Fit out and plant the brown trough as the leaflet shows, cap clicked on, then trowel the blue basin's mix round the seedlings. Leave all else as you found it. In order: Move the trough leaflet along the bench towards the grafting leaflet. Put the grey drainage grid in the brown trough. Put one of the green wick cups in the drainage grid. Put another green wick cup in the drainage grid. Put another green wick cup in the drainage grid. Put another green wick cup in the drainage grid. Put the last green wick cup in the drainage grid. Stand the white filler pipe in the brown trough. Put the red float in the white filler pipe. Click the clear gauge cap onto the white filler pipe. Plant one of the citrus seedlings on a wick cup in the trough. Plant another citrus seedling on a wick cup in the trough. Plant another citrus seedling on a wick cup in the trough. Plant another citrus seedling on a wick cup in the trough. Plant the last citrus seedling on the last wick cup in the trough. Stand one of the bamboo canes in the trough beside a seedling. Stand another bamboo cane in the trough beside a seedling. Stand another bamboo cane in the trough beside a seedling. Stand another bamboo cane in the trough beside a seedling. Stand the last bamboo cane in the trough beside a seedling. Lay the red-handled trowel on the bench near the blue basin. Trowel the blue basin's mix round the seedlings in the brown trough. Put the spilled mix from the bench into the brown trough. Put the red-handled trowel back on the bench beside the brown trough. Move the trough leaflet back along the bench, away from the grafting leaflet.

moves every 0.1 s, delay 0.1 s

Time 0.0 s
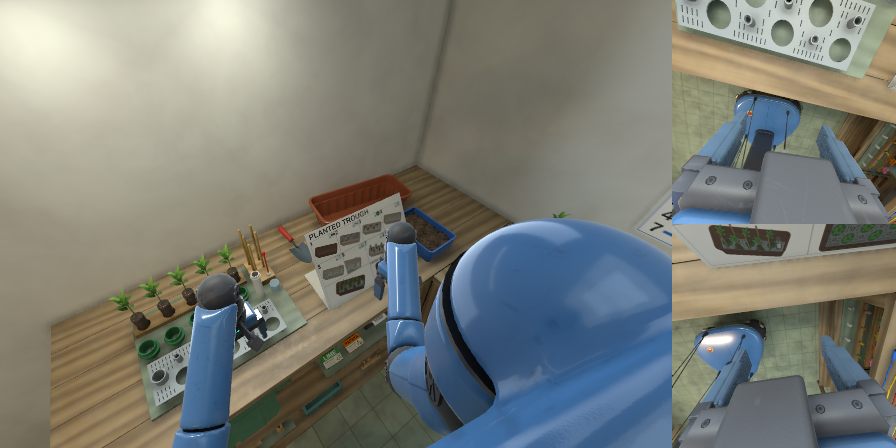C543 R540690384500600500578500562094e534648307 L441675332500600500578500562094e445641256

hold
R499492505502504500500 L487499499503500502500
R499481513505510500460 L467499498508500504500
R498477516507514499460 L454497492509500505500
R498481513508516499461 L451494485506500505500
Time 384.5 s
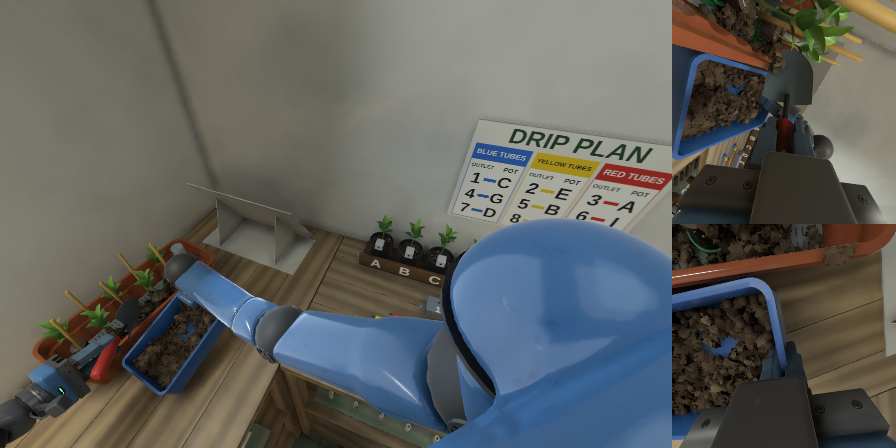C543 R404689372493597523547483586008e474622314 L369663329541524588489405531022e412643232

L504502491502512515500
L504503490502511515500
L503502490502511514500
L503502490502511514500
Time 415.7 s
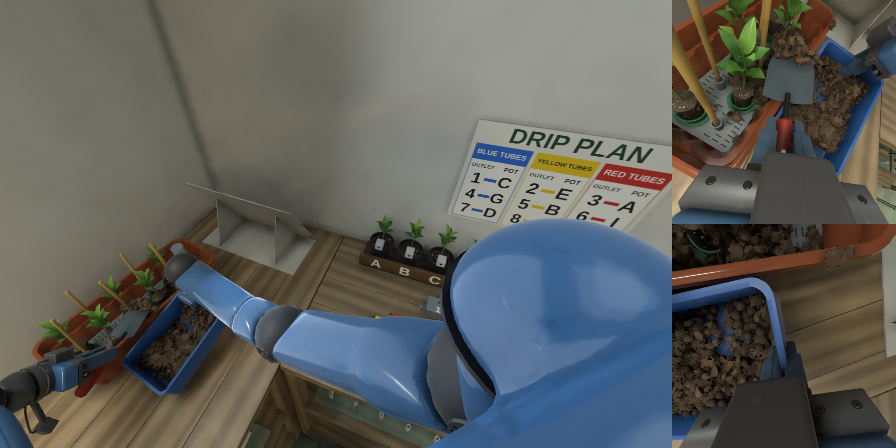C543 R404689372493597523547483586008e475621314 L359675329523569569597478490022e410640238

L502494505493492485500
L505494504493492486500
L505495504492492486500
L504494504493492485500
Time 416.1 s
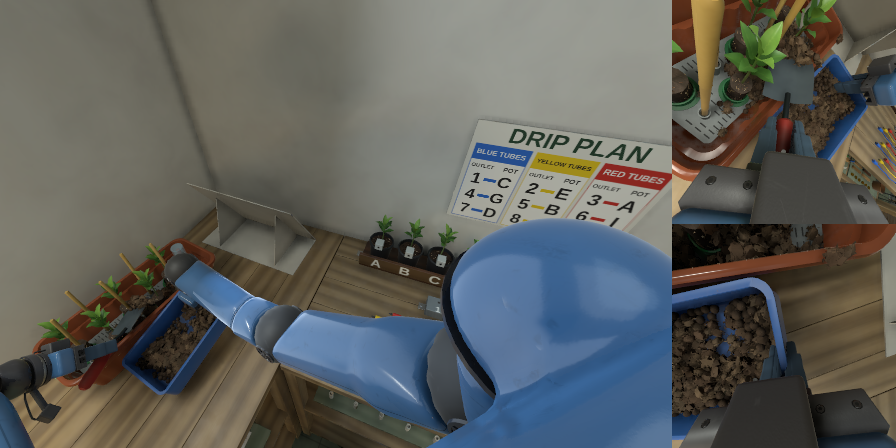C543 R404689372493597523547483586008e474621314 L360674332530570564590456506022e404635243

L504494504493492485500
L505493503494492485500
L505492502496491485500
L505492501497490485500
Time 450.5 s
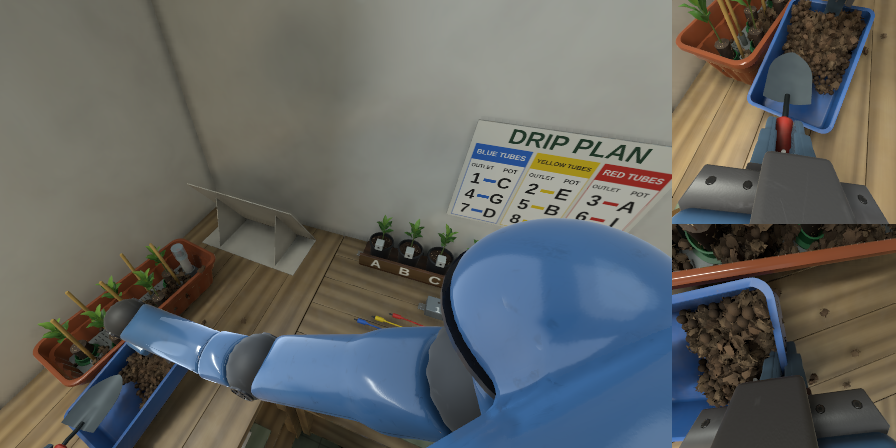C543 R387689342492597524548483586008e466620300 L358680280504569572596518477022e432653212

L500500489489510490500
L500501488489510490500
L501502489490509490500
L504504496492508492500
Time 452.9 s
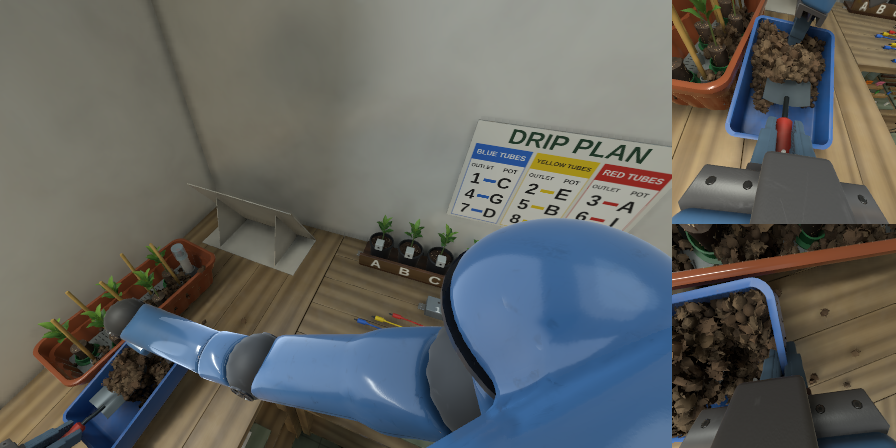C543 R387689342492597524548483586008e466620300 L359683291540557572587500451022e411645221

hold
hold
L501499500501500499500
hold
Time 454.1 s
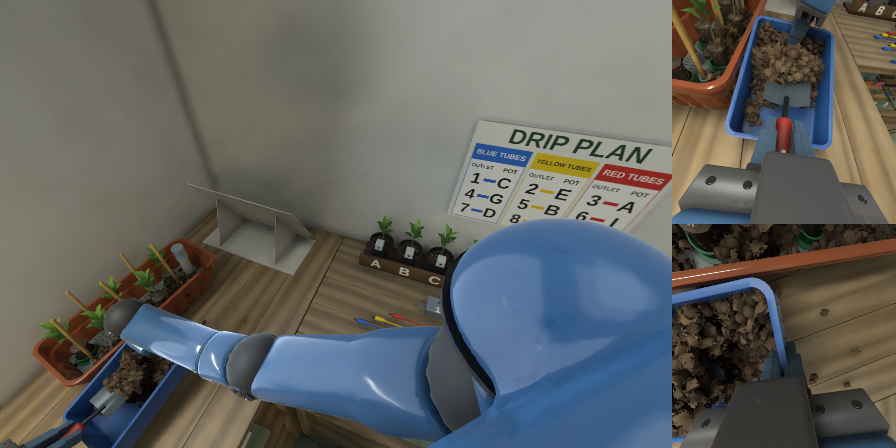C543 R387689342492597524548483586008e466620300 L359683291541556572587500451022e410645221

hold
L500497499
L495486496502498500500
L489476495503496500500
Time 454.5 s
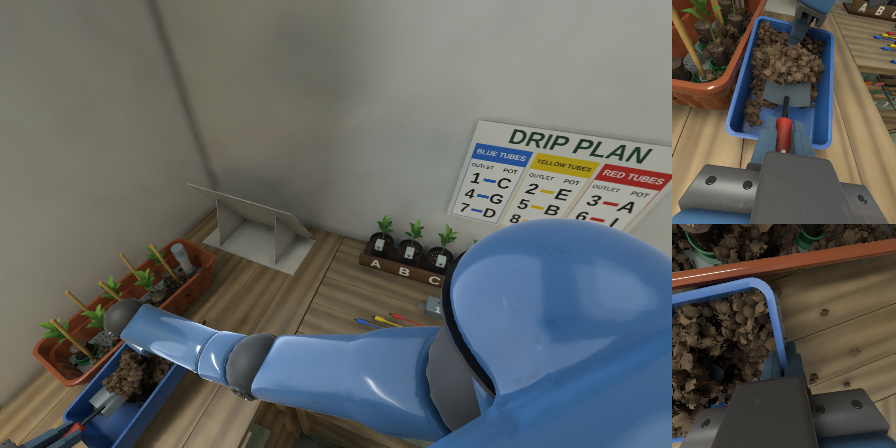C543 R387689342492597524548483586008e466620300 L359682290540556572587500451022e410645221

L483478502503491502500
L479484511501486502500
L476491519497488498500
L474497524494492492500
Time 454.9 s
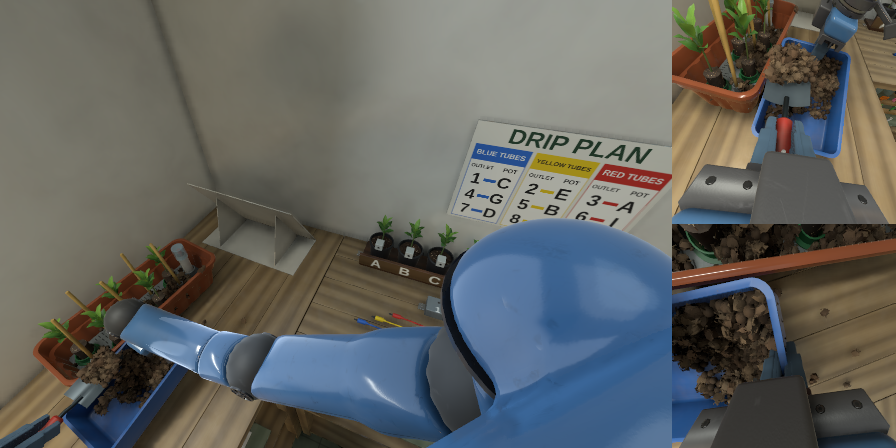C543 R387689342492597524548483586008e466620300 L350674293528556578594502465022e410645221

L475500526492496488500
L479502523491499486500
L487499515490498486500
L496495508490495487500
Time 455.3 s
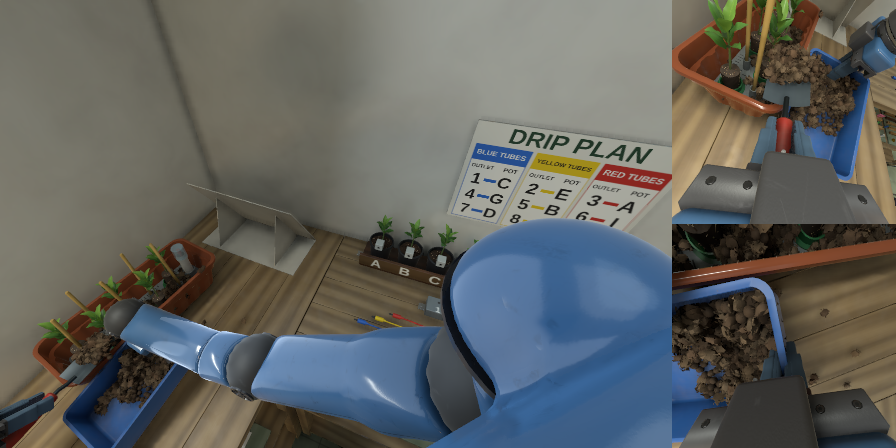C543 R387689342492597524548483586008e466620299 L340675304535559572594479471022e395634229

L501493504490494488500
L503492502490494487500
L503493502489493487500
L502494502489493487500
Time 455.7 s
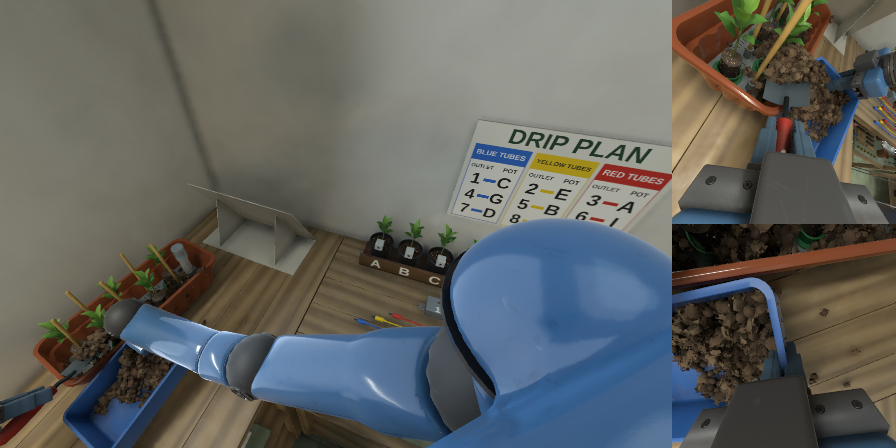C543 R387689342492597524548483586008e465620300 L340673306541563566589457485022e388628234

L502494502490493487500
L502493501491493487500
L503492500492493487500
L503491500493492487500
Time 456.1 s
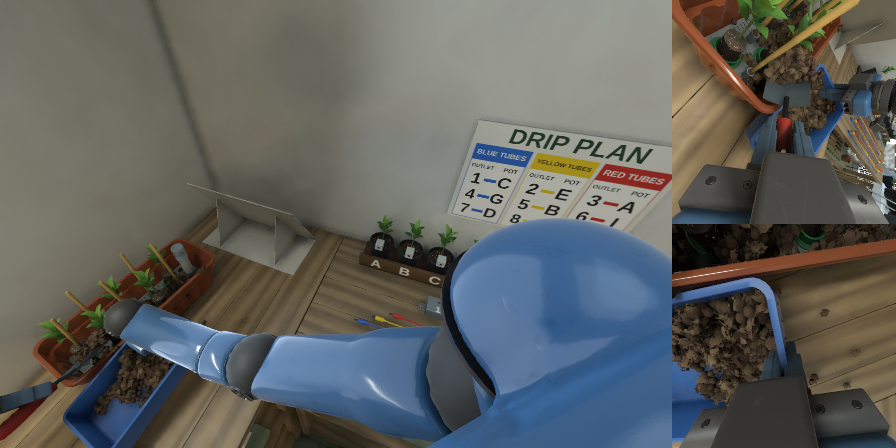C543 R387689342492597524548483586008e466620299 L341670307547564560579439503022e386623237

L504492499494490487500
L504492498495490487500
L504492498496490486500
L503492498496489486500
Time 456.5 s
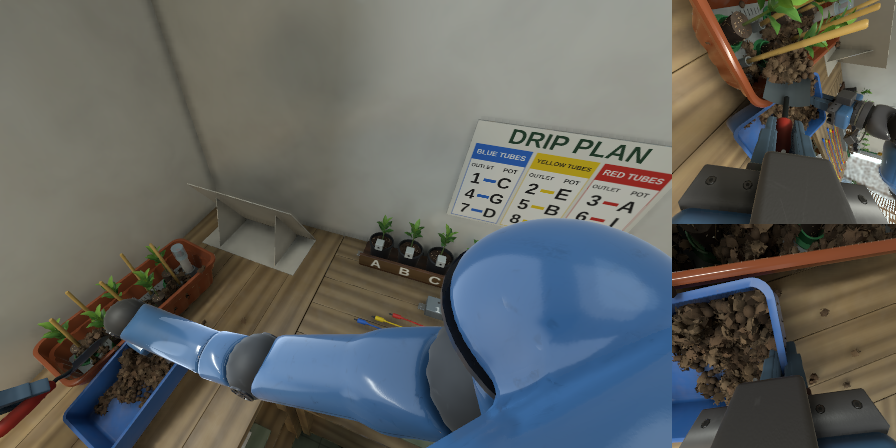C543 R387689342492597524548483586008e466620300 L342667307551560562563425520022e384622237

L504492498496489486500
L504493498497489486500
L504493498497489486500
L504493498497490486500
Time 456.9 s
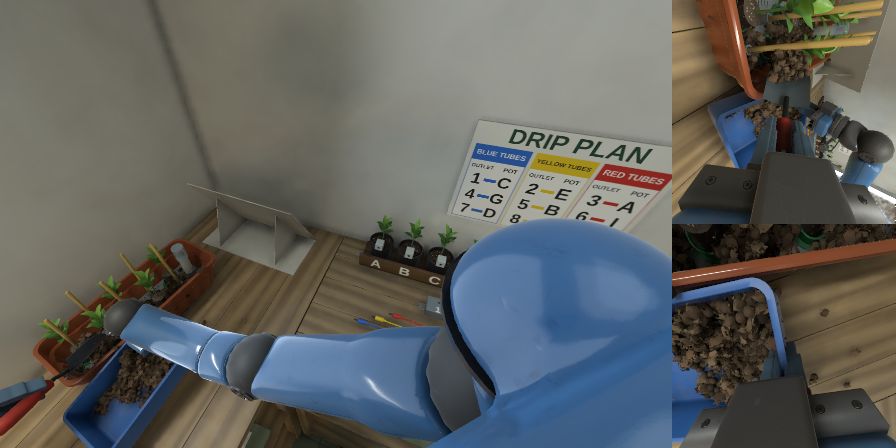C543 R387689342492597524548483586008e466620300 L343665306552553567541416535022e386624235

L504495498498490486500
L503496498499490486500
L503496497499490486500
L504497497499490485500
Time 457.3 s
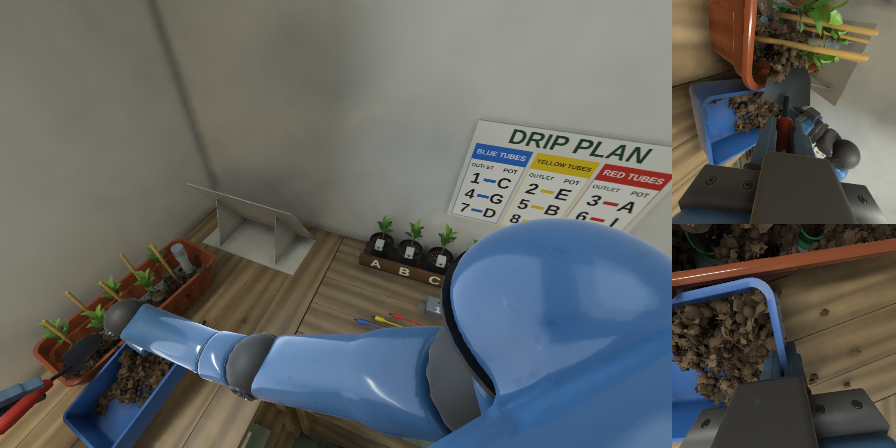C543 R387689342492597524548483586008e466620300 L344663305551544574516411543022e388627232

L504497498500490485500
L503497498500490485500
L503497498500490486500
L503498498500490487500
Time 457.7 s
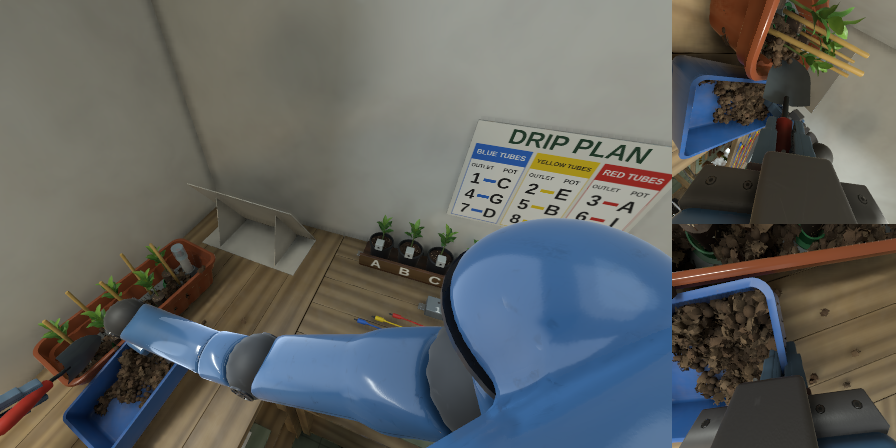C543 R387689342492597524548483586008e466620300 L346662305548533581488411544022e391631229

L502498499500494491500
hold
hold
hold
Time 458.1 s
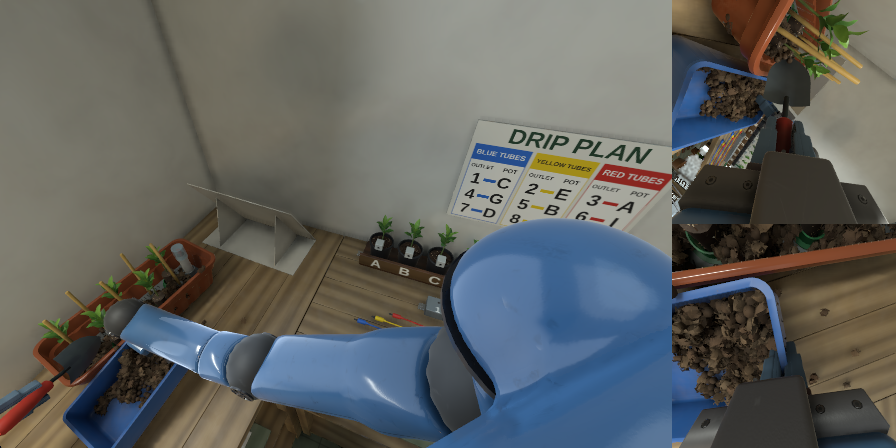C543 R387689342492597524548483586008e466620300 L346662304546529584475413543022e394634227

hold
hold
hold
hold
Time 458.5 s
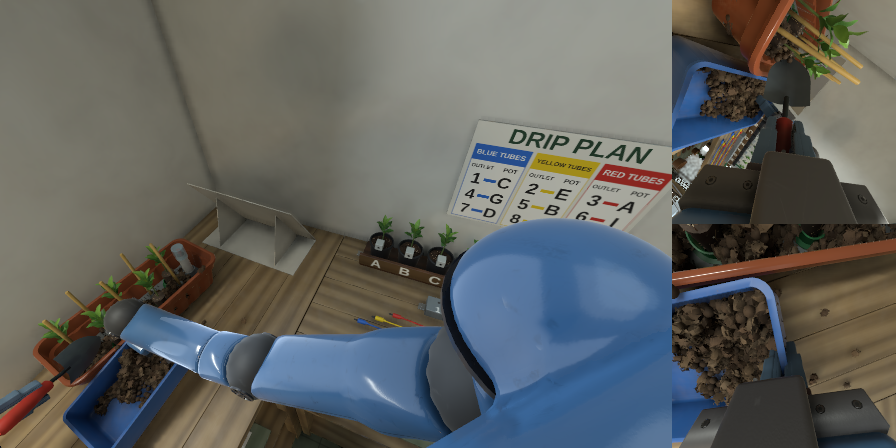C543 R387689342492597524548483586008e466620300 L346662304546529584475413543022e394634227

hold
hold
hold
L501499499
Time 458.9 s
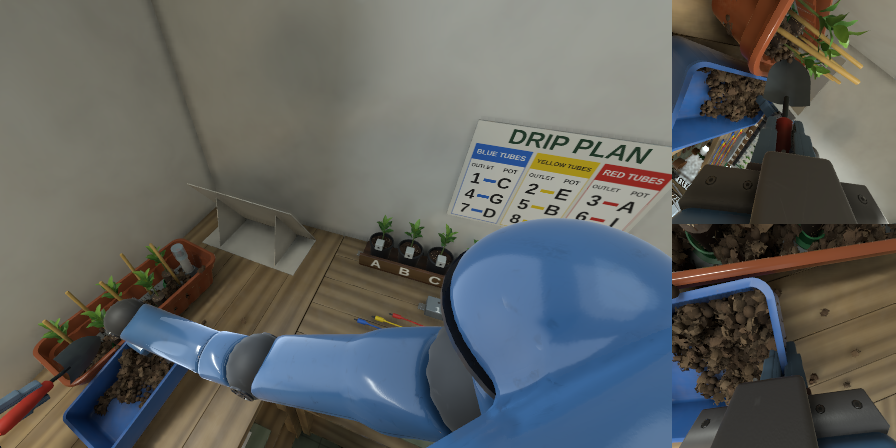C543 R387689342492597524548483586008e466620300 L346662304546529584476413543022e394634227

hold
hold
hold
hold
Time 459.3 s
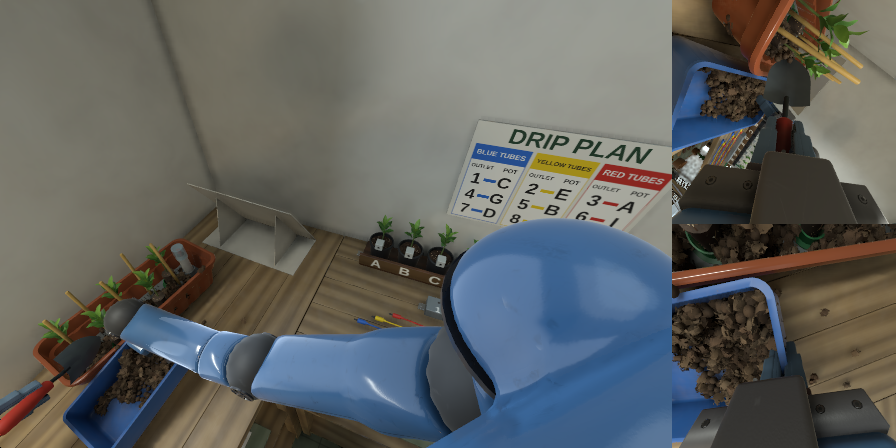C543 R387689342492597524548483586008e466620300 L346662304546529584476413543022e394634227

hold
hold
hold
hold
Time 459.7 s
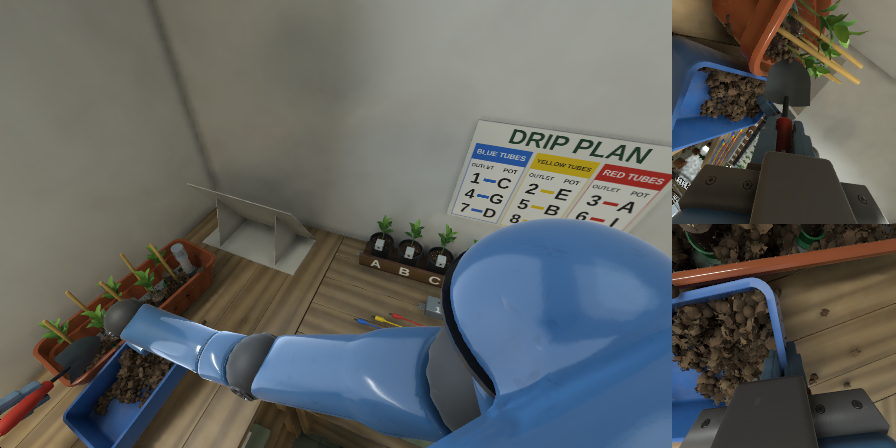C543 R387689342492597524548483586008e466620300 L346662304546529584476413543022e394634227

L503495492502504507500
L505492484504509513500
L505493484504510515500
L504496488504510515500
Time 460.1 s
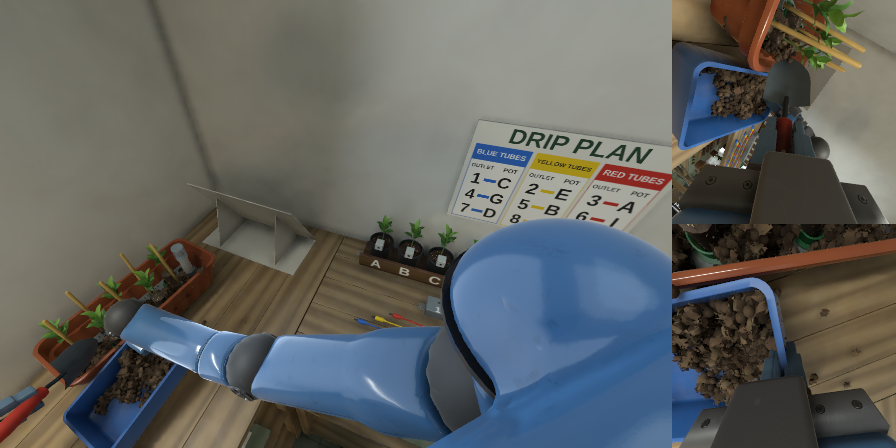C543 R387689342492597524548483586008e466620300 L347660300549532581491409541022e394635226

L503499490504510515500
L503500491504510515500
L503501492504510515500
L503502492504510515500
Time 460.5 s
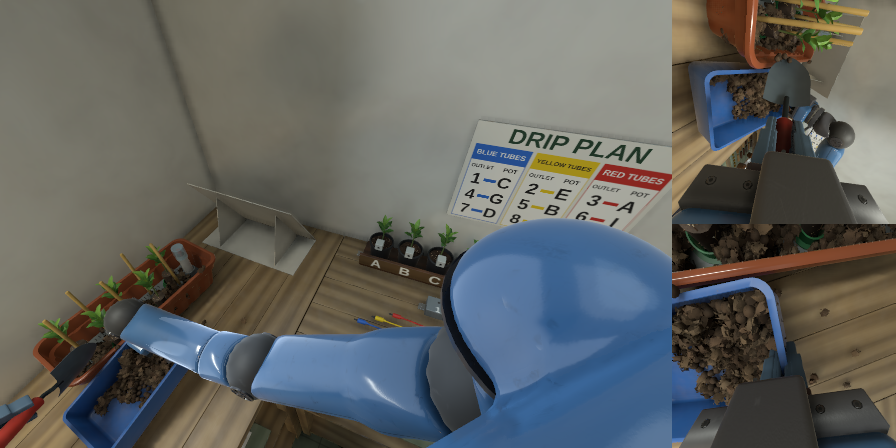C543 R387689342492597524548483586008e466620300 L348660296552539576518408535022e394634226

L502502492505510515500
L502503492505509515500
L502504493504509515500
L502504494504509515500
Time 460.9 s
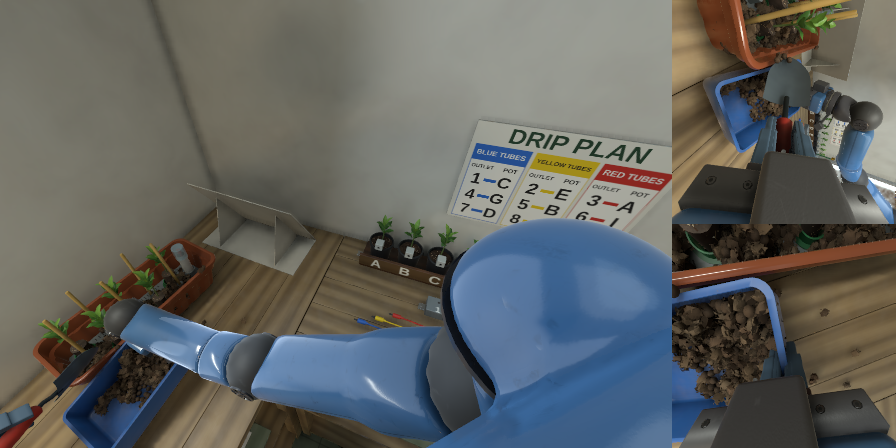C543 R387689342492597524548483586008e466620300 L349662293553546571544413524022e394635225

L501504494504509515500
L501505494504509516500
L501505494504509516500
L501504494503509515500
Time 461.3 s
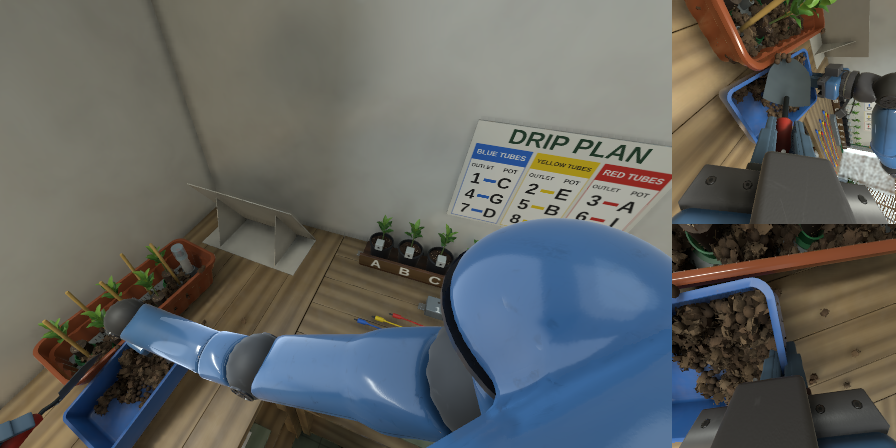C543 R387689342492597524548483586008e466620300 L349665290551555567566426511022e395636225

L501504493503510515500
L500505493503510515500
L500506493503510515500
L500507492503510516500
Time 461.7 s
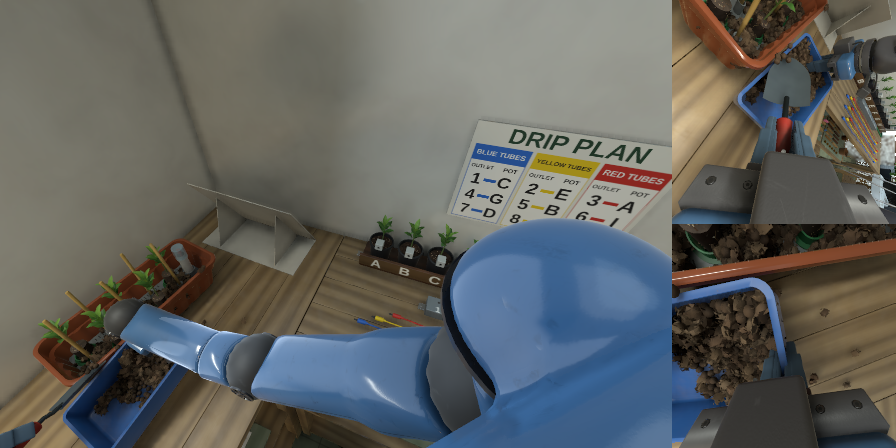C543 R387689342492597524548483586008e466620300 L349667287546563562582443496022e397637225

L499508491502510515500
L499510490502510514500
L498512488502511515500
L498516487501512515500
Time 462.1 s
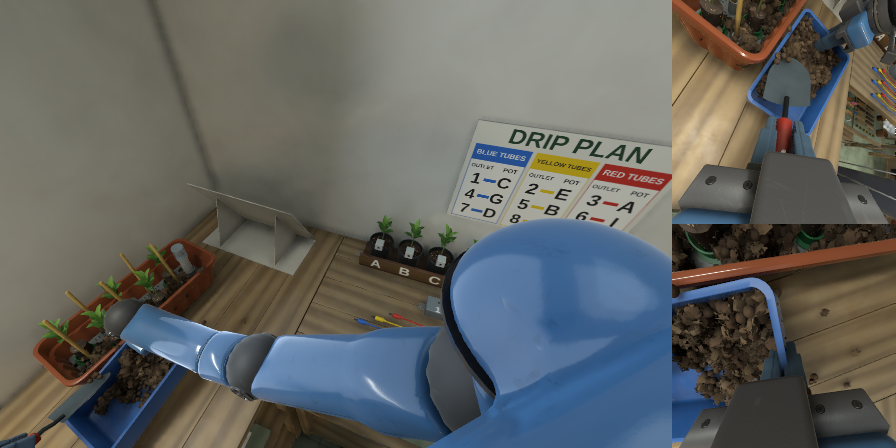C543 R387689342492597524548483586008e466620300 L348672283541571558591464480022e399639224

L499519488501512514500
L500522494501512513500
L505518510503510512500
L511513525504509511500
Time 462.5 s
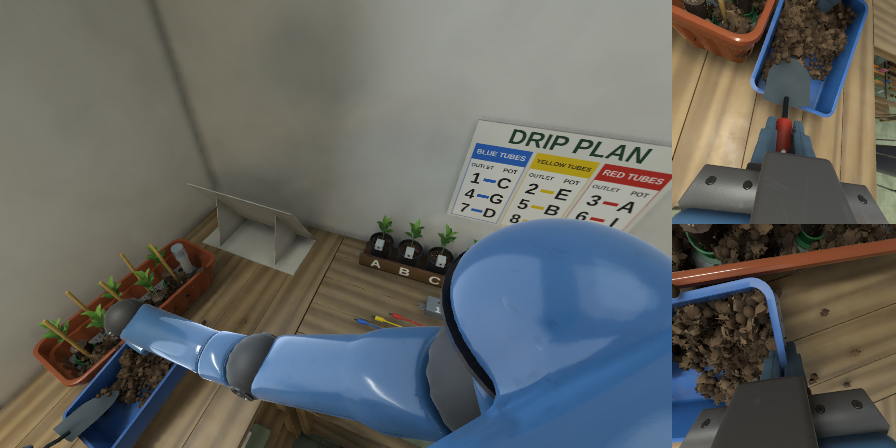C543 R387689342492597524548483586008e466620300 L348681280535578552591484462021e402641223

L514510531505508510500
L514508532507506508500
L516506532508503502500
R498497498498499502500 L518505532509501497500
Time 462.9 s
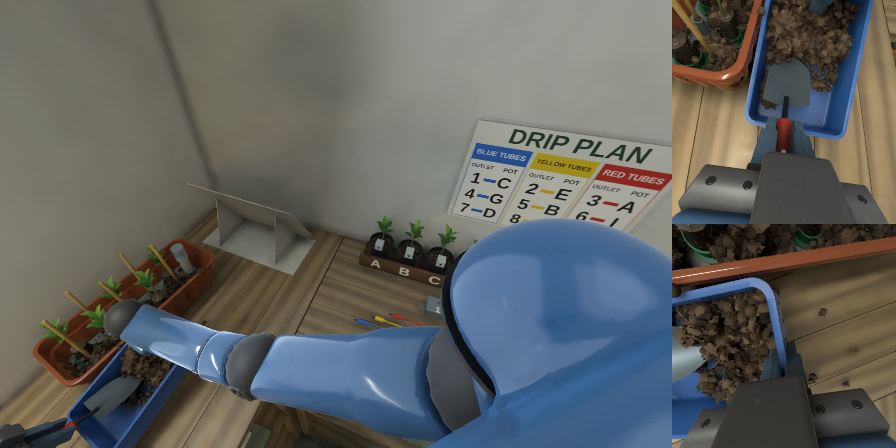C543 R388690342493597524548482586008e465620299 L353686294531577556588500452021e407643226

L519504532509500496500
L518501528508500496500
R499496498 L512495511507500496500
L506490493507500496500
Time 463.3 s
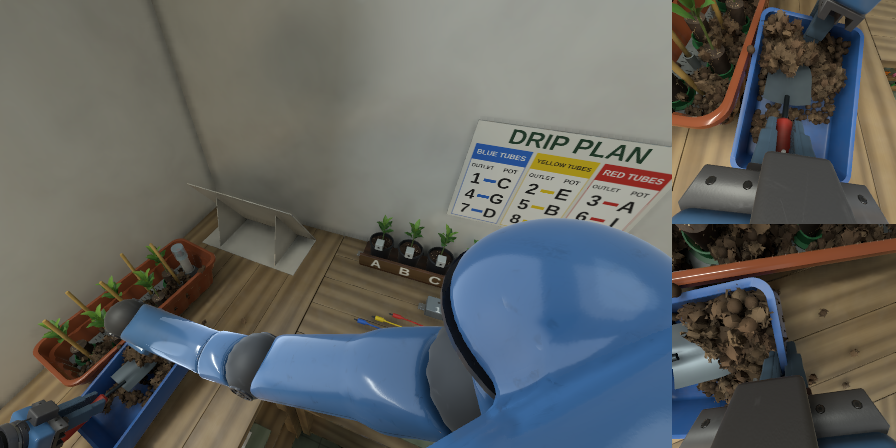C543 R387690342493597524548482586008e466620300 L361687306536567565587500451021e410643229

L502489479508500496500
L499491471509500496500
L494495468507500496500
L491498471504500497500
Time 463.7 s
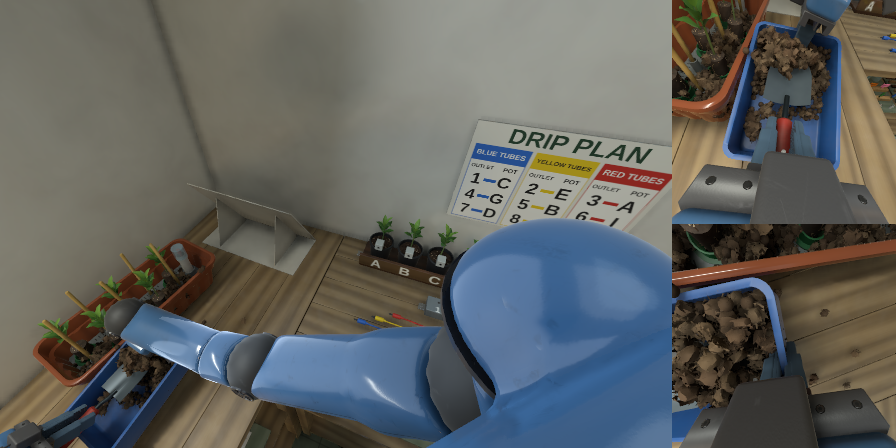C543 R387689342492597523548483586008e466621300 L361683297539557572588501452021e411645224

L494499483
hold
L501499499
hold
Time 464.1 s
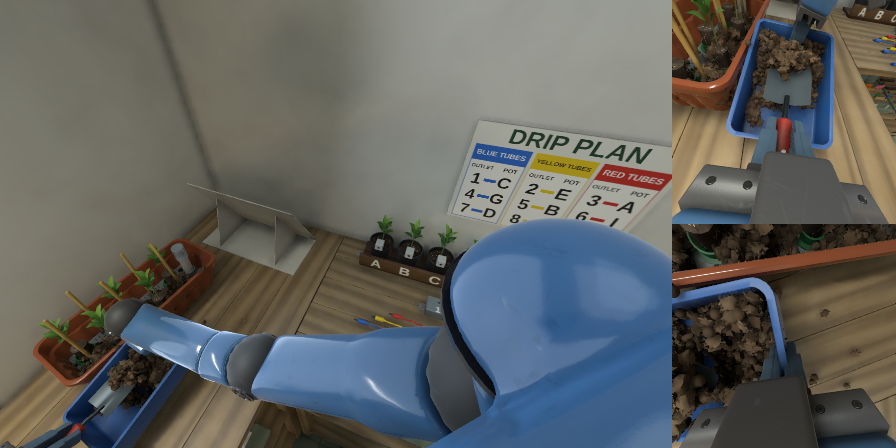C543 R387689342492597524548483586008e466621300 L359683291540554573588500452021e410645221

hold
hold
hold
L500499500
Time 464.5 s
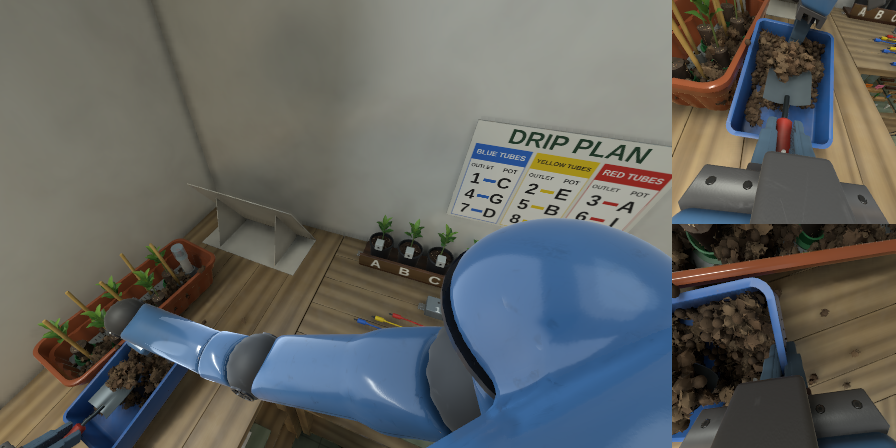C543 R387689342492597524548483586008e466621300 L359683290540555573588500452021e410645221

hold
hold
hold
hold
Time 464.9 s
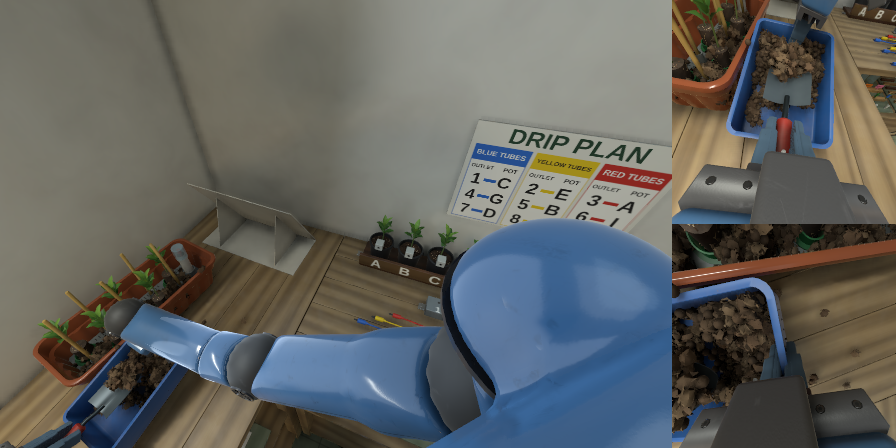C543 R387689342492597523548483586008e466620300 L359683290540555573588500452021e410645221

hold
hold
hold
L500497499
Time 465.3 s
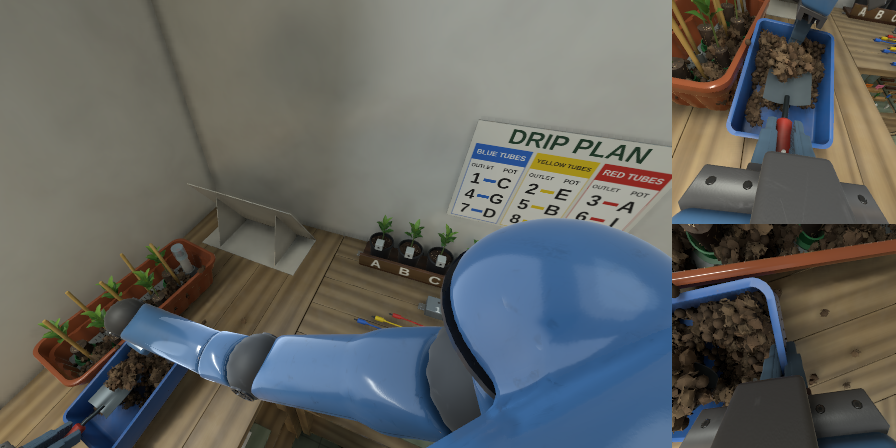C543 R387689342492597524548483586008e466620300 L359683290540555573588500452021e410645221

L496487497497499502500
L491477496494497505500
L485478502495491505500
L479484511498486504500
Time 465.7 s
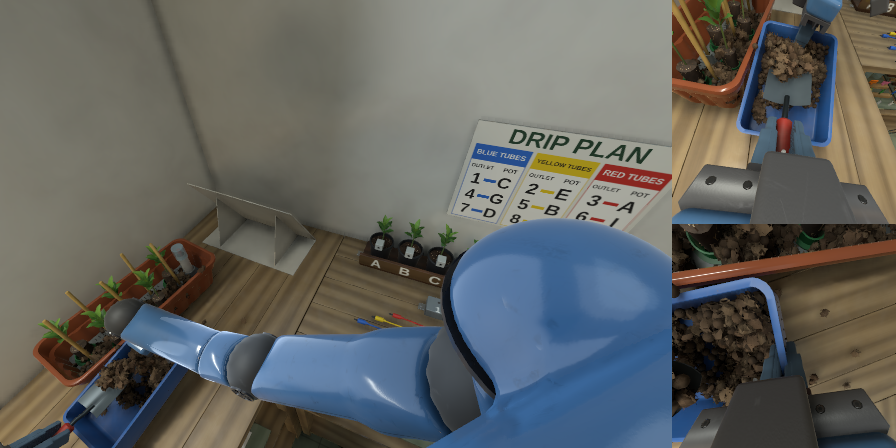C543 R387689342492597524548483586008e466621300 L355677290534561572589502455021e411645221

L476490519496488498500
L474496525494492492500
L475501526492497488500
L478502523491499486500
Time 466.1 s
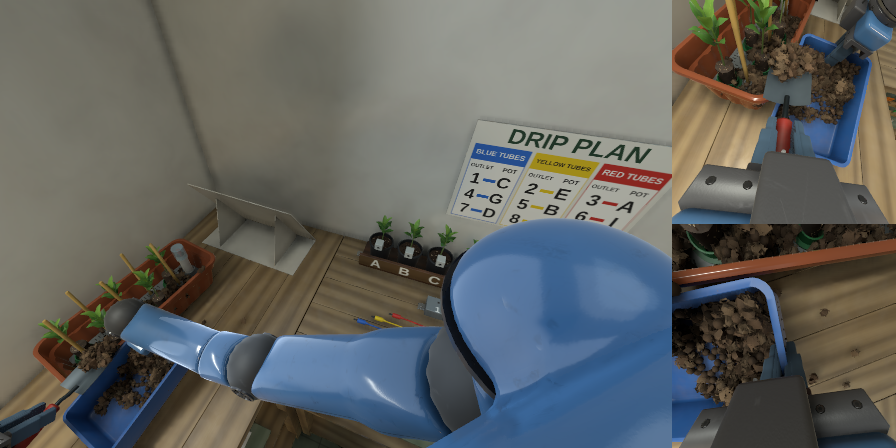C543 R387689342492597524548483586008e466621300 L344674299527565571595493470021e404642225

L487498516490498486500
L496496508489495487500
L501494504489494488500
L502493502489494488500
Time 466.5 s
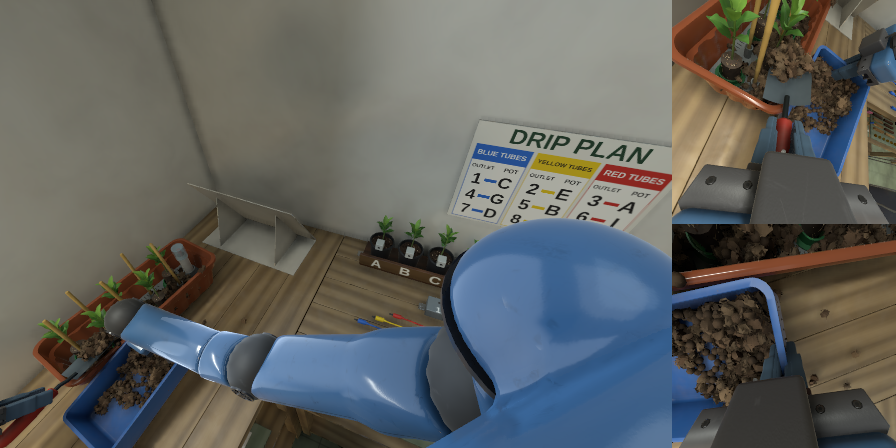C543 R387689342492597524548483586008e466620299 L340674305539568562592468478021e390628234

L502493502490494488500
L502493502490494487500
L503493502490493487500
L503493502490492487500
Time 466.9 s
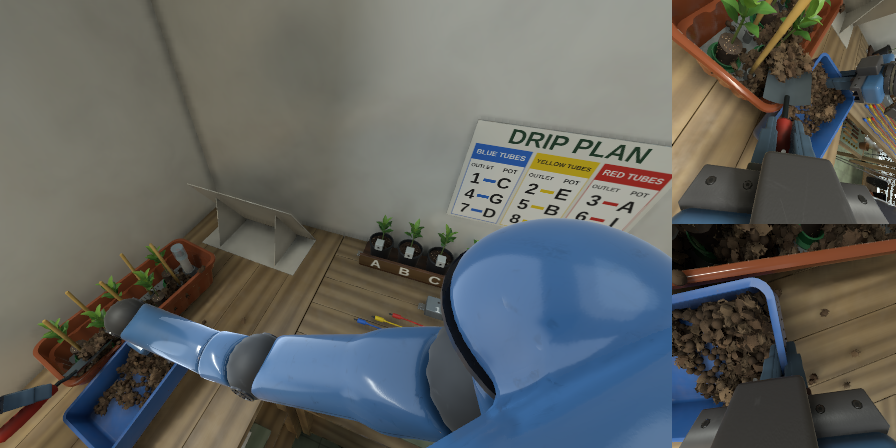C543 R387689342492597524548483586008e466621300 L340672307547569555585448493021e385621238

L503493500491492487500
L503491499493492487500
L504491499494491486500
L504492499494490486500
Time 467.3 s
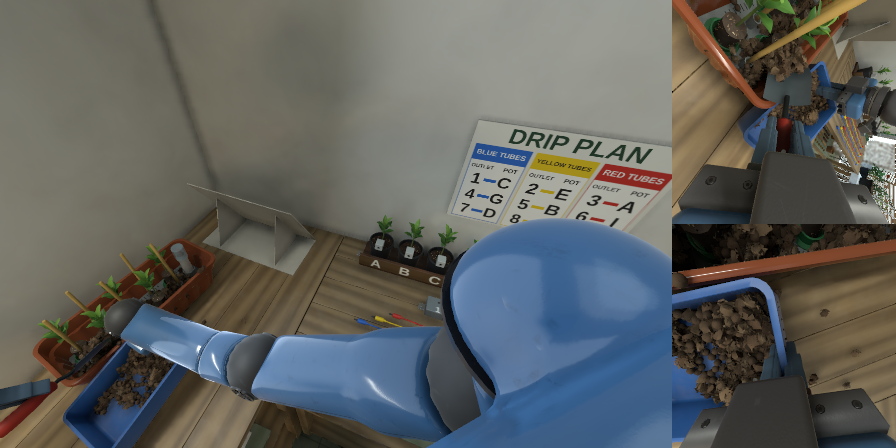C543 R387689342492597524548483586008e466620300 L341669307554566553572432511021e381615241

L503492498495490486500
L504493497496489487500
L504493498497489487500
L504493498497489486500
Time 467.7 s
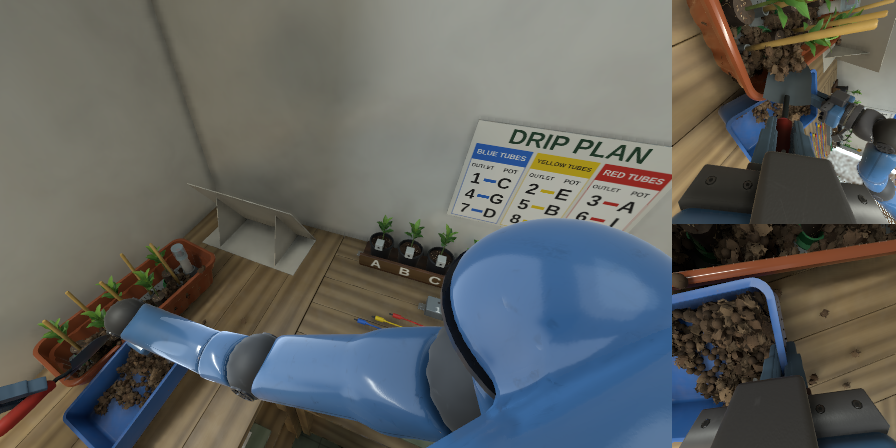C543 R387689342492597523548483586008e466620300 L343666306558559557553420528021e380615240

L503492498497489486500
L504494497497490486500
L504495498498490486500
L504495498498490485500
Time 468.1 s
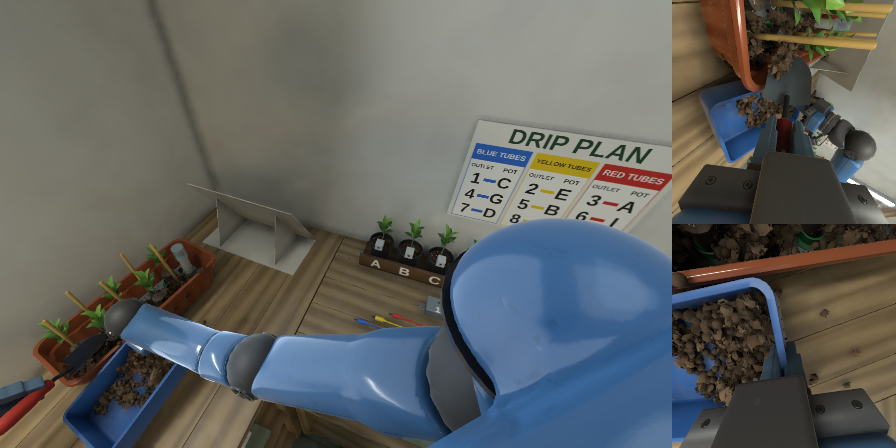C543 R387689342492597523548483586008e466621300 L344664306559549564529413539021e381618237

L504496497499490485500
L503496498500490486500
L503498498500490485500
L503497498500490485500
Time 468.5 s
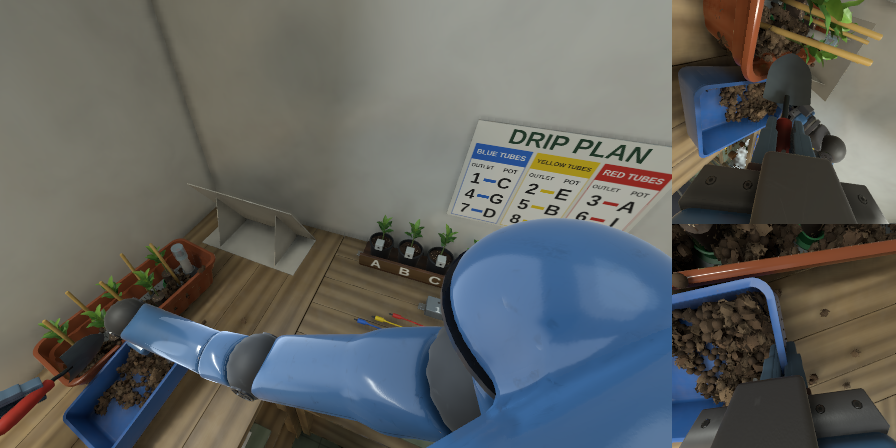C543 R387689342492597523548483586008e466620300 L345662305558536573502410543021e383622234

L503498497499490485500
L503498498500491486500
L502498499500494492500
L501498499500498498500
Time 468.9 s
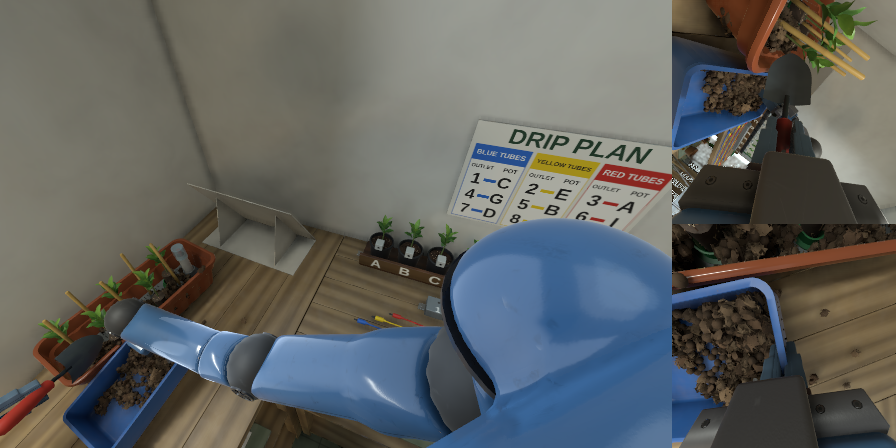C543 R387689342492597524548483586008e466620300 L346662304554525580477413543021e387627230

hold
L501499500
hold
hold
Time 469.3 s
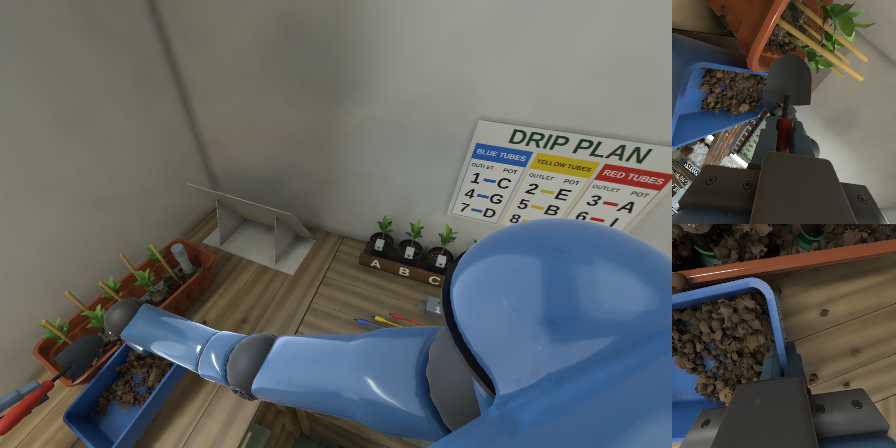C543 R387689342492597524548483586008e466620300 L346662304554525581476413543021e388628230

hold
hold
hold
hold
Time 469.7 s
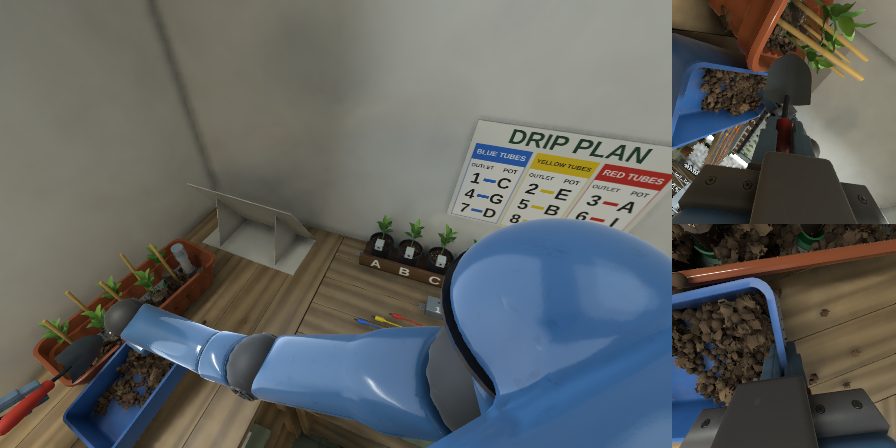C543 R387689342492597524548483586008e466621300 L346662304554525581476413543021e388628230

hold
hold
hold
hold
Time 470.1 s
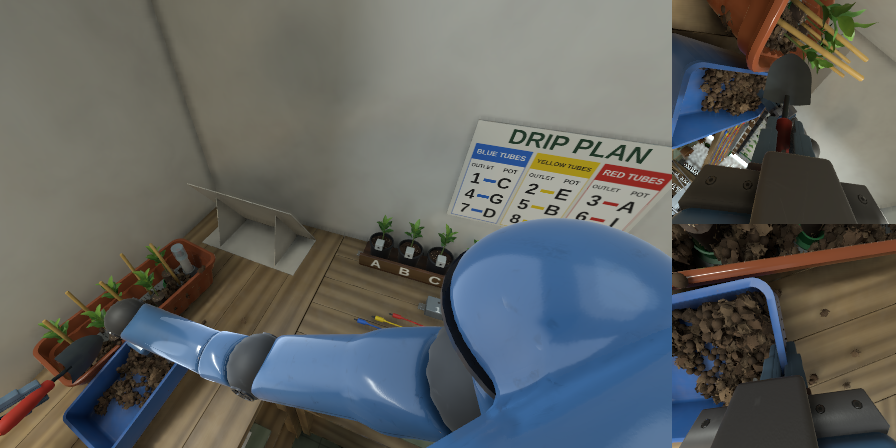C543 R387689342492597524548483586008e466620300 L346662304554525581476413543021e388628230

hold
hold
hold
L502494491502504506500
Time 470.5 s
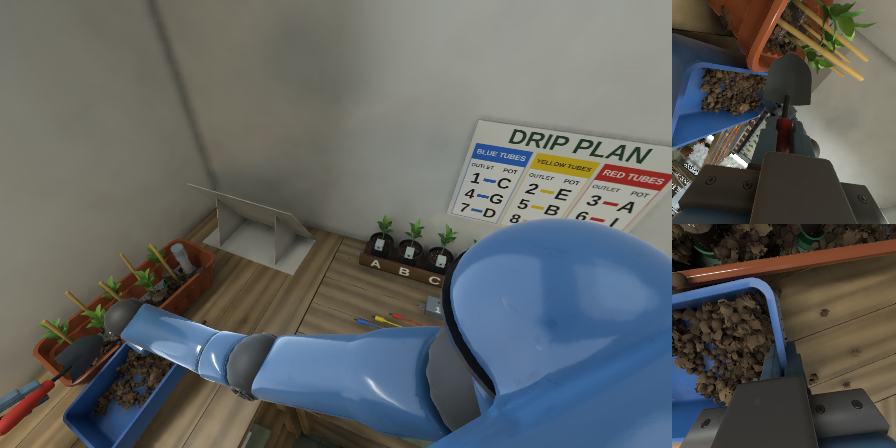C543 R387689342492597524548483586008e466620300 L346662304554525581476413543021e388628230

L504490484504508512500
L504492485505509515500
L503497489505509515500
L503499492505509515500
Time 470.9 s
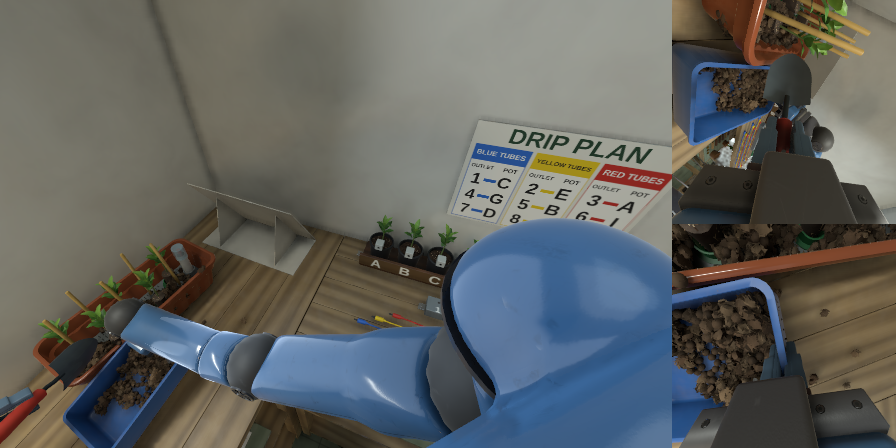C543 R387689342492597524548483586008e466621300 L347659299557530576497408539021e388629228

L502499494505509516500
L502500494504509516500
L502501495504508515500
L503502495505508515500
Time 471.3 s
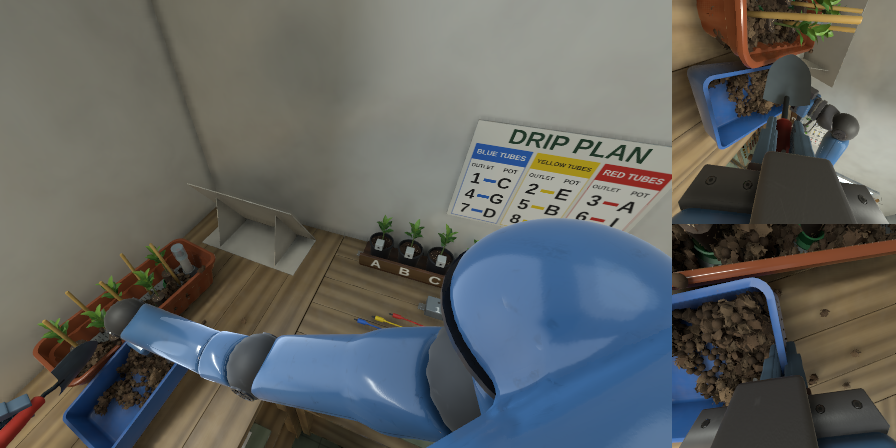C543 R387689342492597524548483586008e466620300 L348660296559540571525408531021e389629228

L502502495505508516500
L501502495504508516500
L502503495503508516500
L502504495503508516500
